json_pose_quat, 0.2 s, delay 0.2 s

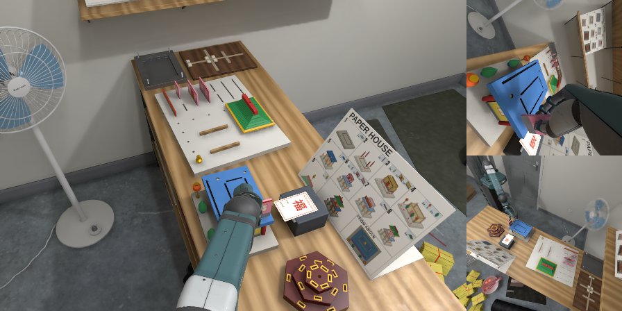R 752 -360 185, 8 -50 -86, 99 11 3, 2, tips 15 38 125, 24 56 125, 7 55 126. Base. Camera 257 -174 928, 68 -16 -72, -22 -97 1
{"arm": {"position": [0.752, -0.360, 0.185], "rotation": [0.205, 0.645, 0.717, -0.165], "gripper": 0.002, "thumb": [0.015, 0.038, 0.125], "index": [0.024, 0.056, 0.125], "middle": [0.007, 0.055, 0.126]}, "base": [0.000, 0.000, 0.000]}

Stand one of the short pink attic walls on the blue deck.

{"arm": {"position": [0.783, -0.339, 0.174], "rotation": [0.206, 0.637, 0.726, -0.158], "gripper": 0.000, "thumb": [0.015, 0.040, 0.125], "index": [0.024, 0.055, 0.126], "middle": [0.007, 0.054, 0.125]}}
